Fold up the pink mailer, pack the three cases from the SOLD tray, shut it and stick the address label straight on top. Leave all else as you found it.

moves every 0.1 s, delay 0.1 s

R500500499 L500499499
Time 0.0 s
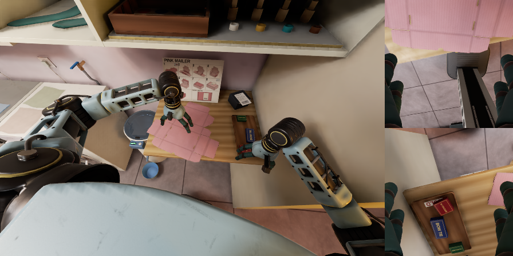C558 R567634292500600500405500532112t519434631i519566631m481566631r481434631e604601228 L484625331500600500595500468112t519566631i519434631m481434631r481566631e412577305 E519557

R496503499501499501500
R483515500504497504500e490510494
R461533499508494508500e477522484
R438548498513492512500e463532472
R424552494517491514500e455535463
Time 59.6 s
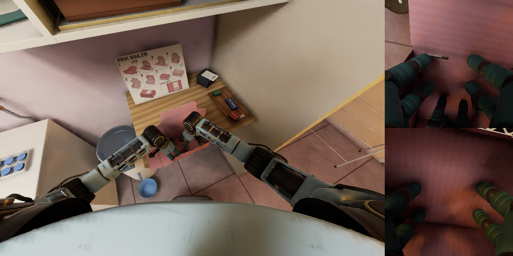C558 R499670333492599510420500439061t519461631i519538632m481538631r481462631e560605276 L476668314522597509442505581039t518528631i519472631m481474631r481528631e413609253 E500558

Rt500502500 L487461510504498502500
Rt500502500i500503500 L481455506506497503500m500497500
Rt500502500i500503500 L483464501506498503500m500498500
L488478499m500499501
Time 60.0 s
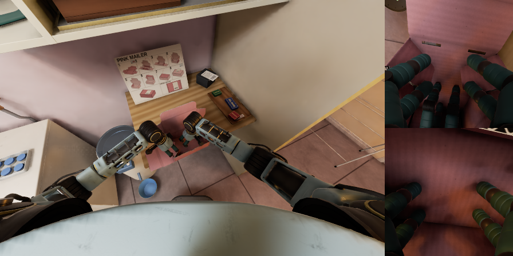C558 R499670332492599510420500439061t519462631i519539632m481538631r481462631e559605276 L474661316521597512441503581040t518528631i519472631m481473630r481528631e409607254 E500558

hold
Ri500502501 Lm500501500
Lm500501500
hold
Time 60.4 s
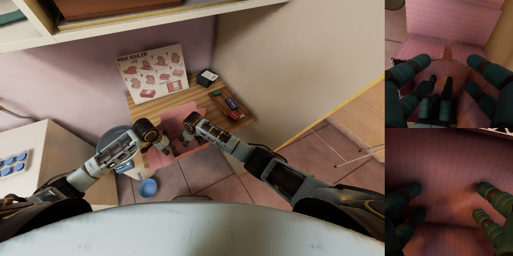C558 R499670333492599511420500439061t519462631i519539631m481538631r481462631e559605276 L470654316519597516440498580040t518528631i519472631m481471631r481528631e406606253 E500558

Ri500501501
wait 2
L499500500
Rt500502501
Ri500500501
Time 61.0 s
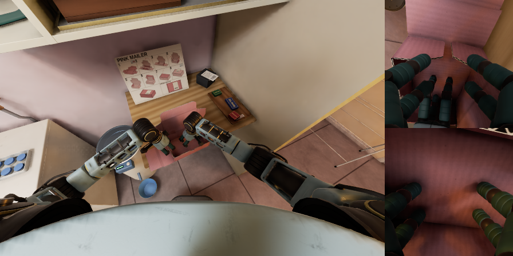C558 R499670333492599510420500439061t519462631i519539631m481538631r481462631e559605276 L470654316519597516440498580040t518528631i519472631m481472631r481528631e406606253 E500558

hold
hold
L493506476506503501500t500506500i500494500m500494500r500506501
L486512451513506502500t500510500i500490500m500490500r500510501e467486451
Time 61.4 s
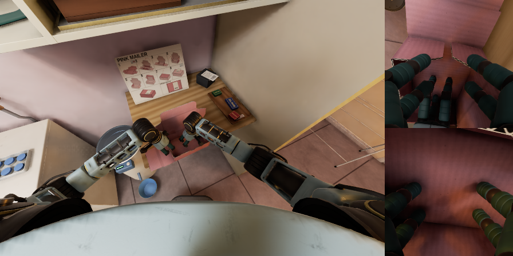C558 R499670333492599511420500440061t519462631i519539631m481538631r481462631e559605276 L470654316519597517440498580040t518528631i519472631m481472631r481528631e406605253 E500558

L481518428519508503500
Ri500499501 L480521420523508504500r500506500
L483527424528502506500
L487535433533496509500
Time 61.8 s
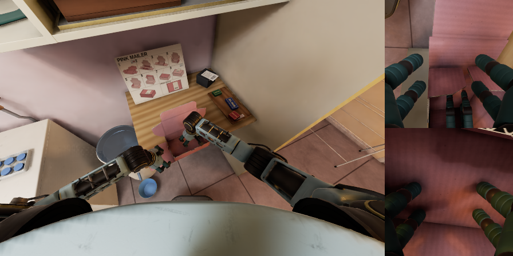C558 R499670333492599511420500440061t519461631i519538631m481538631r481462631e559605277 L464659297517593534445480581058t518537631i519463631m481463631r481537631e395599237 E500558

Rt500503500 L491545447536490510500
L494554460536488511500
L497561475532488510500
L499563487526490509500
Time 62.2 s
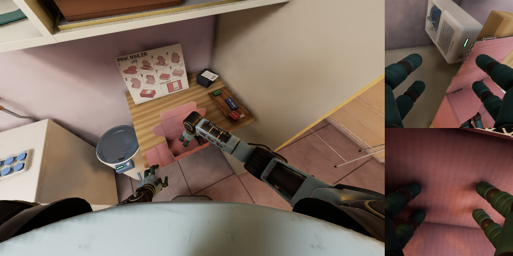C558 R499670333492599511420500440061t519461631i519538631m481538631r481462631e559605277 L459672282503575566442448562059t518538631i519462631m481462631r481538631e396596215 E500558

L499548501518493506500
Rt500504500 L497529511
L493512518
L490502521
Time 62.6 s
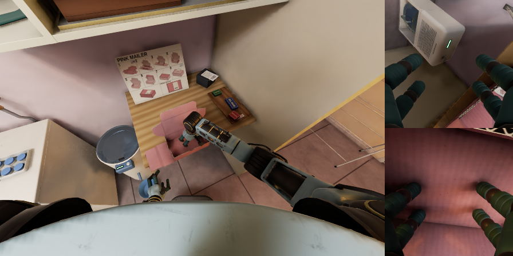C558 R499670333492599511420500440061t518461631i519538631m481538631r481462631e559605277 L458686282494561579441433546059t518538631i519462631m481462631r481538631e410605209 E500558

L492490518500500498500
L495477514500501495500
Ri500499501 L498467512500502492500r500502500
L501463511500503490500r500503500
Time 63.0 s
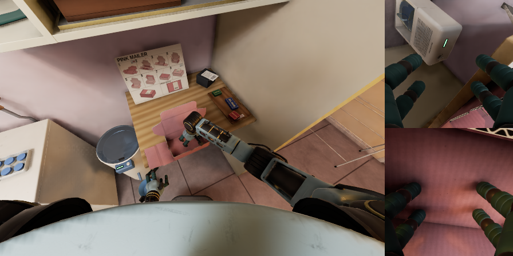C558 R499670333492599511420500440061t519461631i519539631m481538631r481462631e559605277 L456684286494560580441434546059t518538631i519462631m481462631r481536631e408604210 E500558

Rt500504500 L506462511499504488500r500504500
L511463512498505487500
L515464513497506486500r500504500
Rt500505500 L519466514495507486500
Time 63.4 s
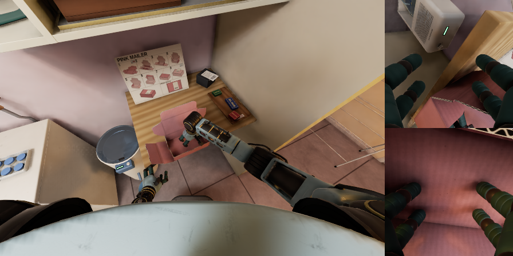C558 R499670333492599511420500440061t519461631i519538631m481538631r481462631e559605277 L457673289504561579435441548059t518538631i519462631m481462631r481537631e401599211 E500558

L521469515493509485500
L525471515492511486500
Ri500498501 L527475516490512486500
L529479516490513488500
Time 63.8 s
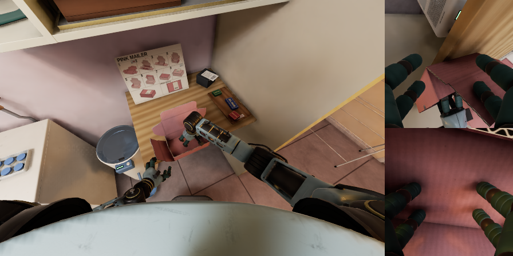C558 R499670333492599511420500440061t519461631i519538631m481538631r481462631e559605276 L465662294522565573432457559059t518538631i519462631m481462631r481539631e394595216 E500558

Rt500505501 L529485516490512490500
L529491514491510492500r500500499
L528496514493508494500r500499500
Rt500506500 L526500512494506496500
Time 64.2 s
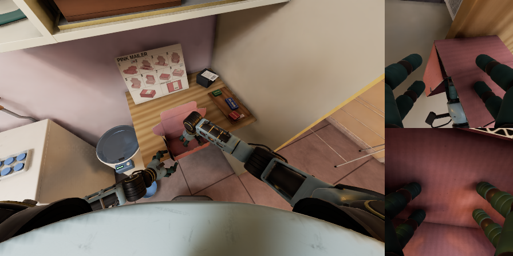C558 R499670333492599511420500440061t519461631i519538631m481538631r481462631e559605276 L474658298537568563435471570059t518538631i519462631m481462631r481540631e391595226 E500558

L519502509
L512502506498503499500r500498500
Lr500497500
Lr500496501
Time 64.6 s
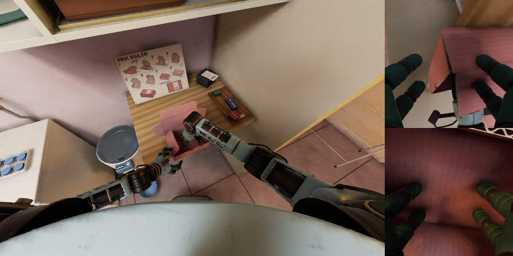C558 R499670333492599511420500440060t519462631i519538631m481538631r481462631e560605277 L479658300541570559437475574059t518538631i519462631m481462631r481541631e393598231 E500558

Lr500495501
hold
Lr500494500
Lr500494500
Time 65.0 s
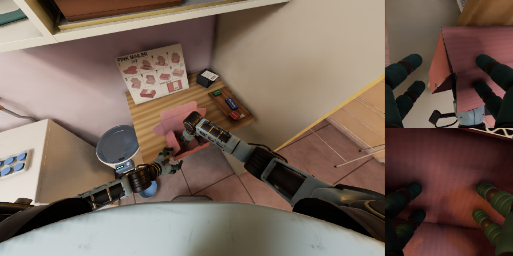C558 R499670333492599511420500440060t519462631i519538631m481538631r481462631e560605277 L479658300542569559438475574059t518538631i519462631m481462631r481541631e394598232 E500558

Lr500493500
Ri500498500 L502504502496501506500r500493500
L504507503492501513500
L504511504488502520500r500492500
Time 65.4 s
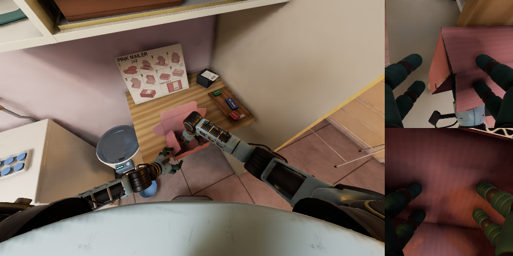C558 R499670333492599511420500440060t519462631i519538631m481538631r481462631e560605277 L479658301540571558438475574059t518538631i519462631m481462631r481540631e394598232 E500558

L504514504485503524500
Ri500498501 L502516504483503526500
L500517503483504526500
Ri500497501 L499523504484505526500r500493501
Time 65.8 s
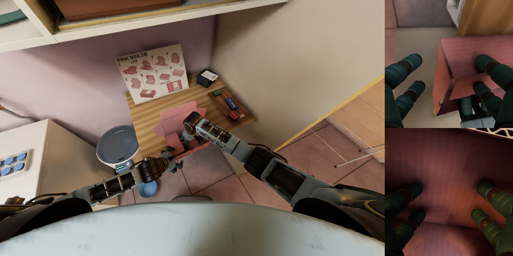C558 R499670333492599511420501440060t518463631i519539631m481535631r481462631e559605277 L480661302523585547446471579059t518538631i519462631m481462631r481539630e399603240 E500558

Rt500504500 L499525505485507525500
Ri500497501 L497526504487507524500r500493501
Rt500503501 L496525502488508524500
Ri500496501 L493518502491511521500r500497501
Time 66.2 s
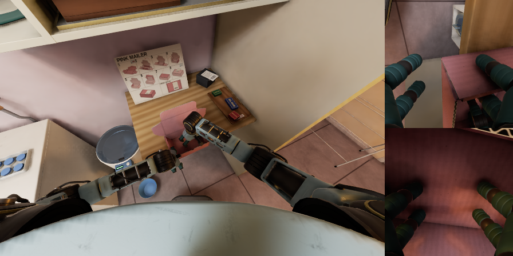C558 R499670333492599511420500440060t518463631i519539631m481538631r481462631e559605276 L479668302502594533460470586059t518538631i519462631m481462631r481534631e409609249 E500558

R500508498501499501500 L490510502492516517500r500499500
Ri500496501 L485504502492520513500r500499500
R500508499500498500500t500502500 L482502505492522512500r500499500
R500509499500498500500t501502500i500496500 L480501507491522512500t499502500r500499501
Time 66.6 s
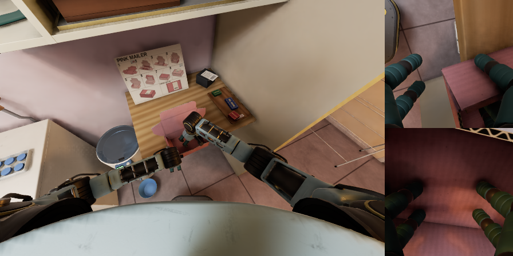C558 R498670333492599511421500439059t518463631i519538631m481538631r481462631e558605277 L476671303491596528480471594057t519536631i519462631m481462631r481536631e413609255 E500558

R500509500500498500500t501502500 L480499509490521512500t499504499
R500509500500498500500 L482498507489521512500
R501508499500498500500i500498501 L484496505488521513500t500505499
R501508499500498501500 L486495503488521513500t500506500r500494500
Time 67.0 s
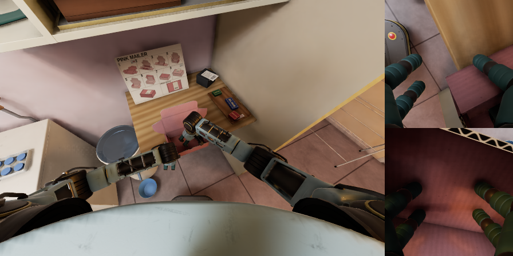C558 R498670333492599511422500438058t519462631i519536631m481538631r481462631e559604277 L472670304487596523505478597056t519534631i519462631m481462631r481542631e411606259 E500558

R501508499500498501500t500502500i500499501 L487495502487521513500t500508500r500491500
Ri500500501 L491499501491516508500
L496505500497508501500t500508500r500488500
Ri500501501 L501511500503502494500r500487499
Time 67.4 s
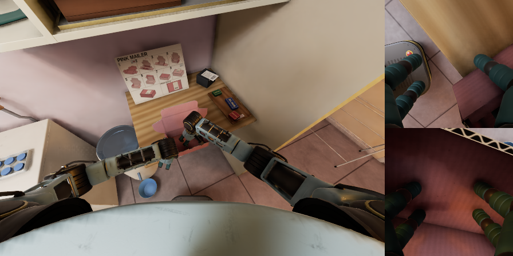C558 R498670333491599510423500436058t519462631i519536631m481538631r481462631e559604277 L469668304481597517525488596057t519536631i519462631m481462631r481544631e411604264 E500558

R502508499501499500500t499503501 L503516500507500490500t500508500r500485499
Ri500502501 L502519500508501489500t499505500r500491500
Ri500503501 L502521500510503490500t500495500i500506500m500506500r500494500
L501520501510504492500t500487499i500514499m500514499r500487500
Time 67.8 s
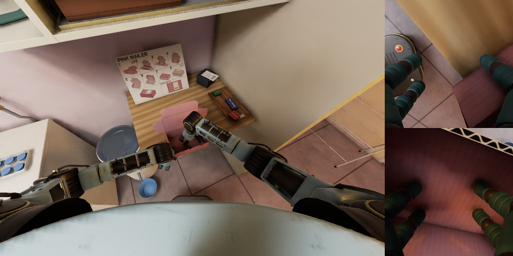C558 R499670333492599511423500436057t519462631i519535631m481538631r481462631e560604277 L469672304491596525525478594064t518542631i519462631m481462631r481542631e407603260 E500558

Rt499502500i500504501 L500518501510505494500t500480497i500524495m500524495r500477497
L500515500t500483497i500523495m500523495r500476497
Rt499501500 L499514498503503499500t500496499i500507498m500507498r500487499
Lt500507501i500491502m500491502r500497501
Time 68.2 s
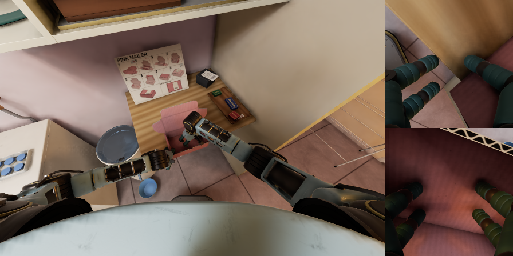C558 R498670333492599511423500436058t519463631i519538631m481538631r481462631e559604277 L469674306499594535526466590027t519524629i519481628m481481628r481537630e403602256 E500558

Rt499500500 Lt500510502i500488503m500486503r500499502
Rt499499501i500502501 Lt500508501i500488502m500487502r500500502
Lt500506501i500491501m500491501r500500502
Lt500506501i500493501m500493501r500499502
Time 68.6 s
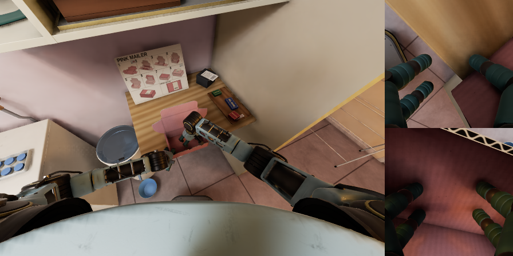C558 R498670333492599511423500436058t518464631i519538631m481538631r481462631e559604277 L469675305500593536526465590042t519530630i519472630m481472630r481543630e402602256 E500558

Rt499498501 L498511498i500494501m500494501r500498502
L498513498t500504500
L498514498i500497500m500497500
Rt500498500 Lt500503500i500498500m500498500r500494501
Ri500502501 Li500498500
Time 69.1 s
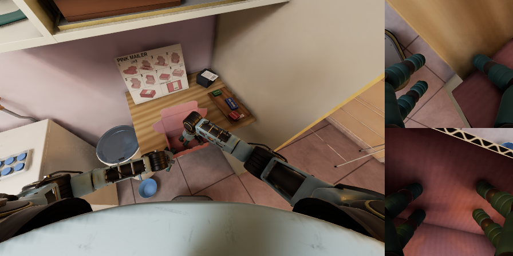C558 R498670333492599511423501436059t518463631i519538631m481538631r481462631e559604277 L469675306500593536526465590053t519535631i519466631m481465631r481550630e402602256 E500558

L497513499499502502500m500499500
Lm500499500
hold
Rt501498501 Lr500492502
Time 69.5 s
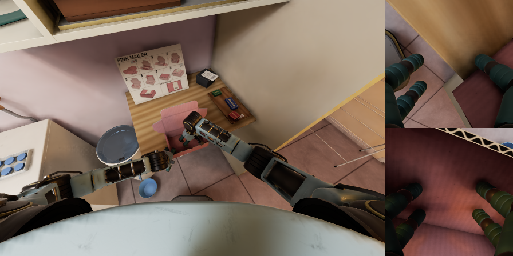C558 R498670333491599511423500436059t518463631i519538631m481538631r481462631e559604277 L469675305501593536526465590057t519537631i519464631m481464631r481552629e402602256 E500558

L497506499m500499500
L497498499
R501509499500499501500 L499495497499501502500e500501497
R502508498501498501500t500497500 L501495496500499501500
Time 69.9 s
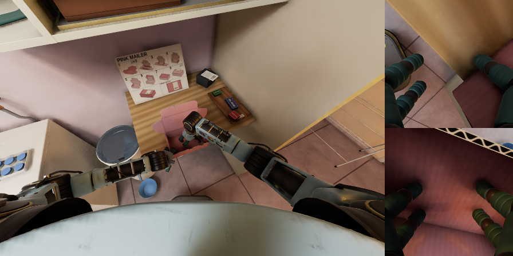C558 R498670333492599510424500435059t519463631i519538631m481538631r481462631e559604277 L469675305500594535527466590056t519536631i519464631m481463631r481551629e402602256 E500558

R502508497501497501500 L503497494501498501500
R502508496501497501500 L505498492501497500500
R503508495501496500500 L506500491501497500500
R504508495501496500500t500497501 L506500491501497500500
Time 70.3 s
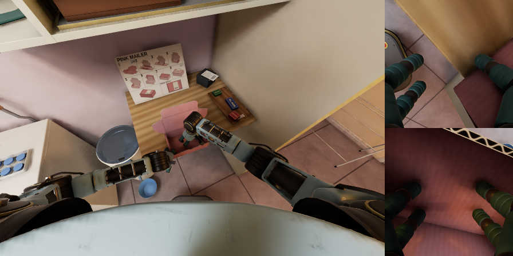C558 R498670332491599510425500434061t519461631i519538631m481538631r481462631e560604276 L470674303498594535525467591057t519537631i519464631m481463631r481545630e404603254 E500558

R504508495t500498501 L505500493
Rt500499501 L504500496
R504509497500499500500
hold
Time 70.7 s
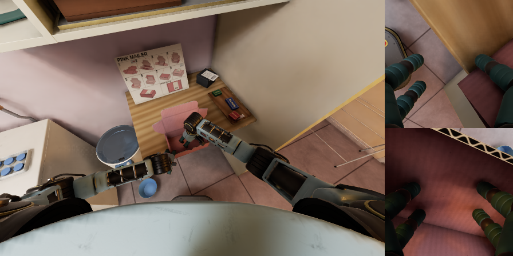C558 R499670331490599510427500431062t519460631i519539631m481538631r481462631e561605276 L471674301497594535522467592057t519537631i519464631m481463631r481545631e405604253 E500558

Rt500500501i500500501
Rt500501500
Rt500497500i500503501m500504500r500496500 L502500499500500500500
R504505498t500483499i500517500m500516500r500484500 L503498499498496497500
R504500498t501468497i500533497m500527500r500473500 L505495499495490492500
R503497497500500499500t501467496i500536496m500523500 L507494497495487491500
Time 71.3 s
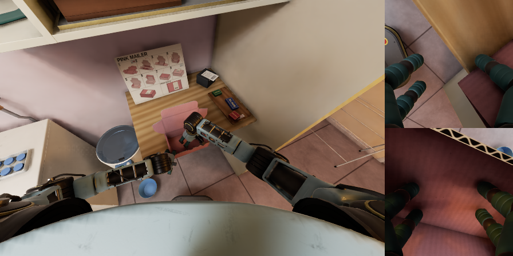C558 R499670331491599510427500431072t518453632i519542632m481545631r481455631e561605276 L471674301498594534520467592057t519537631i519464631m481463631r481545631e405604253 E500558

R500497497499501498500t500484498i500535492m500516499r500484499 L509494494496487492500i500499500r500498501
R498495497498501497500t500499500i500514495 L509496490498489495500t500501500i500498500m500499500r500494500
R497496497496502496500t500504502i500497501m500503500r500497500 L510498489499491498500
Rt500504502i500491504 L508499490500493499500
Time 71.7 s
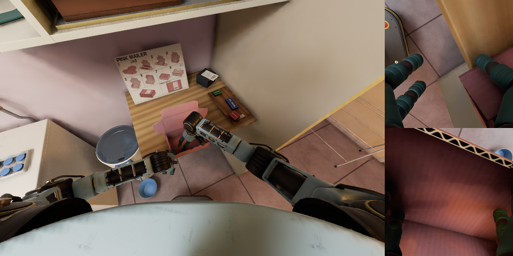C558 R499669330493599508427500432112t519431629i519576627m481565631r481435631e561604275 L474672299502596529505471595058t519537631i519463631m481463631r481541631e404604252 E500558

Ri500491504 L506500494m500499500r500498500
hold
Ri500497501
hold
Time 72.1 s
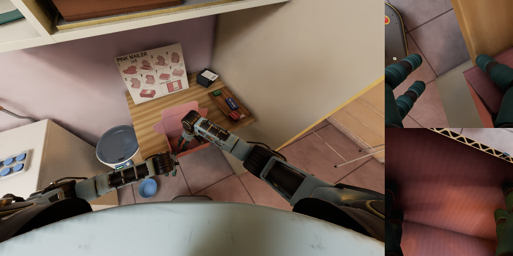C558 R498669330495600505426500432112t519434631i519567631m481566631r481434631e558603277 L475672297501596529500471596059t519538631i519462631m481462631r481539631e406606251 E500558

L501499498
R500499498499500499500 L503499495500499500500
R499498498497501497500 L506499492500497501500
R498498498496501496500 L507499492
R498499498495502496500
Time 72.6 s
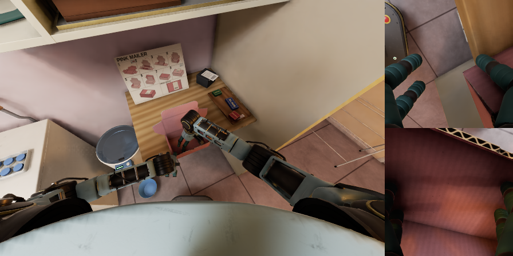C558 R498669330496600504426500433112t519434631i519566631m481566631r481434631e558603277 L476672296500596529499471596059t519538631i519462631m481462631r481539631e406606250 E500558

R498505498
R499512498498501498500 L500500499500499500500
R500513498 L496500510500497500500
L491501521500495500500
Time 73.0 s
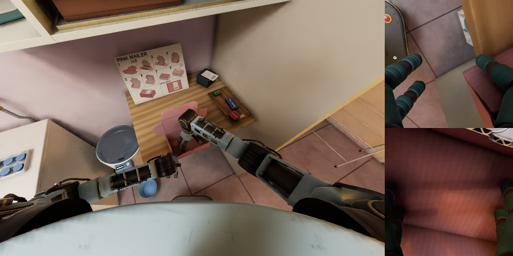C558 R498671329500600500425500434112t519434631i519566631m481566631r481434631e554602278 L477672295499596529497471596059t519538631i519462631m481462631r481539631e408607250 E500558

L491501523500495500500
hold
Rr500501500
hold
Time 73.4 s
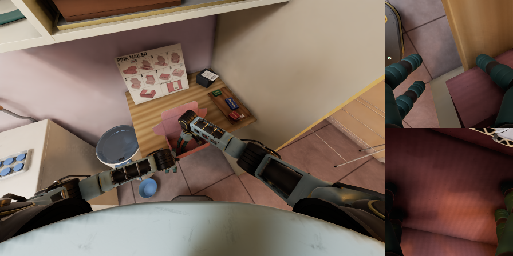C558 R498671330500600500425500434112t519434631i519567631m481566631r481433631e553602278 L474672301498596529493471595059t519538631i519462631m481462631r481538631e408607252 E500558

hold
R501505499i500499500 L498497502498502504500
R501506499 L497496504496505509500
R501508499m500499500 L495494507494508512500
R501509499i500499501 L494493507493510514500
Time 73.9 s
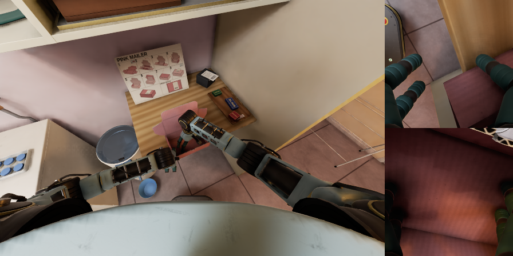C558 R498672330500600500425500434112t519433631i519567631m481567631r481433631e553602279 L474672302495596528495472596059t519538631i519462631m481462631r481538631e409607254 E500558

Rt500501501r500502501 L492493506491513514500
Ri500498501 L491493504490517514500
Rt499502501 L489493502488521513500
Ri500498501 L489493501489522511500r500499500
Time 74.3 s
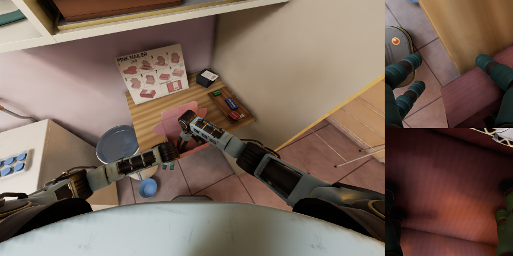C558 R497672330500600500425500434112t519433631i519567631m481567631r481433631e552601279 L471670304485597521511480597059t519537631i519462631m481462631r481539631e411606260 E500558

Rr500503501 L493498501493515505500r500497500
Ri500498501m500499501 L498505500500507498500t500504499r500494500
Rt500503500 L502511499505502492500r500491500
Rt500503501r500503502 L502515499508500490500t499505499r500490500
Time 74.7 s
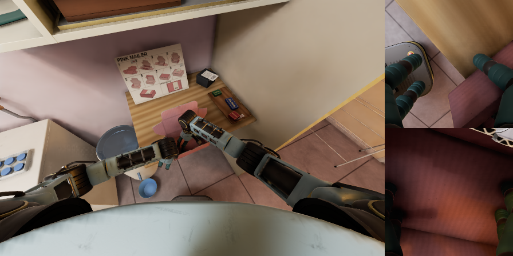C558 R497672330500600500425500434112t519433631i519567631m481566631r481433631e552601279 L469668304481597516529490595056t519535631i519462631m481462631r481545631e411604263 E500558

Rm500498501r500504502 L502518500509501489500t499504500r500488500
L501520500510503490500t499503500r500488500
Ri500497501 L500519501510504492500r500488500
Rt499504501 L499517500509505495500r500488500
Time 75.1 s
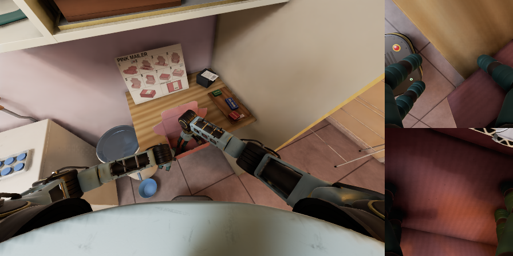C558 R497672330500600500425500434112t519433631i519567631m481566631r481433631e552601280 L470673305494596527527476593061t518540631i519462631m481462631r481542631e406603258 E500558

L499515499506504497500
Rr500505502 Lt500499500r500489500
Lr500488501
Ri500497502 Lr500487501
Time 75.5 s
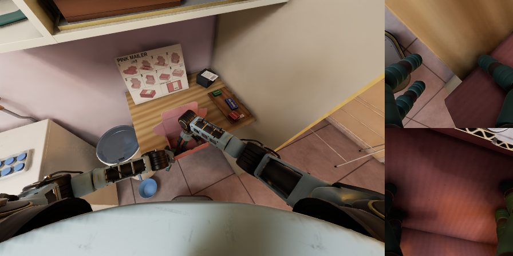C558 R497672331499600501425500434112t518434630i519567631m481567631r481433631e552602280 L470674306500593536528465589062t518540631i519462631m481462631r481541630e403602256 E500558

Rt500503502 Lt501498501
Ri500496502 Lr500486502
Rm500497501 L499510496498500502500
Rt500504502 L504504494495489498500t500498500r500485502
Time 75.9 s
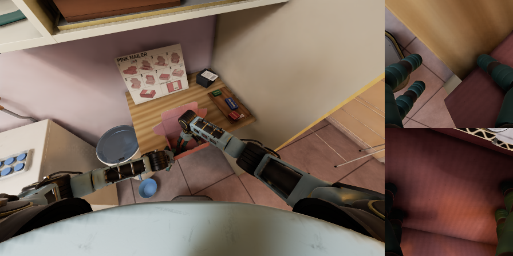C558 R497672331499600501425500434112t518434631i519567631m481567631r481433631e552602280 L470674306501593537527464589061t518539631i519462631m481462631r481541630e402602255 E500558

L509496492492478493500
Rr500505501 L511482493489475491500r500485501
L509466495487479491500
Ri500495501 L506451498486486491500t500501500r500493500
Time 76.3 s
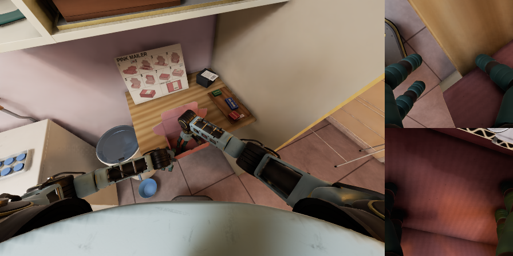C558 R497671330500600500425500434112t519434631i519567631m481567631r481434631e552601279 L472673304500595530511470595059t519537631i519462631m481462631r481533632e405604255 E500558

R501508498i500495502r500505502 L500444500485491492500r500498500e493491509
R501502498m500496502 L486444498486489490500r500502500
R501495498500501500500t499504501i500495502 L469447497487483488500r500504500
R499494496500508500500 L449451496489473486500r500505499
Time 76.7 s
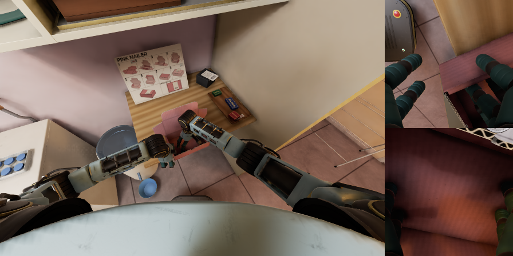C558 R497672330500600500425500434112t519434631i519567631m481567631r481434631e552601279 L473660303505598518497482598060t519538631i519462631m481462631r481528632e403602257 E500558

R497495494500516500500 L437455500490465484500r500507499
R495497492500523500500t500500499i500498500m500499500r500500501 L441457518491460483500r500507499
R494498491500525500500t501497499i500502499m500502499r500497499 L453457540492458483500
R496504493500519500500i500504499r500496499 L466458561492458483500
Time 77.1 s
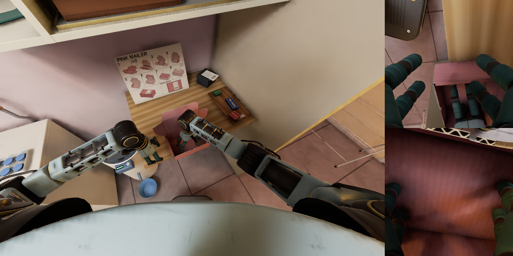C558 R497670328500600500419500441109t518437632i519563632m481564632r481438633e553602277 L459645302516598509468497595060t519538631i519462631m481462631r481534632e389590248 E500558

R501508496500513500500 L476461572492461484500r500502500
R511509497500514500500r500498499 L497471569494480488500
R521506496500520501500 L517483559496500493500
R530505494500526500500 L534492551499518497500
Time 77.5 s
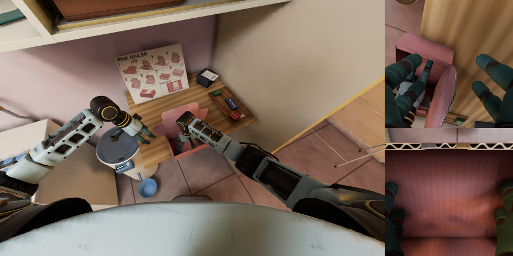C558 R496671327500600500408500460112t519434631i519566631m481566631r481434632e552603276 L448632322530595509431515571060t519538631i519462631m481462631r481538631e389588254 E500558

R536504494500530500500i500498500 L543497547501527499500
R538504493500531500500 L547499546501531500500
R537504493500530500500i500496501 L546500543501530501500
R528504494500522500500m500497501 L534500531502523501500
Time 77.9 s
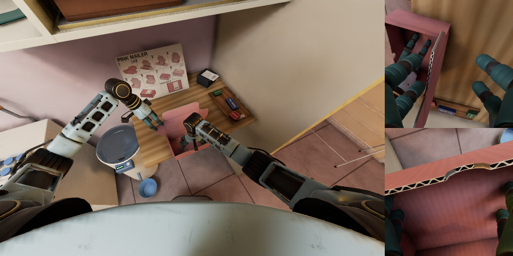C558 R505671326500600500401500487112t518434631i519568630m481568630r481434631e559607272 L459630338535594501448519583060t519538631i519462631m481462631r481538631e403591272 E500558

L521500518
Ri500496501 L509500507502506501500
R505504498499503500500m500497501
Rt500499499m500496501
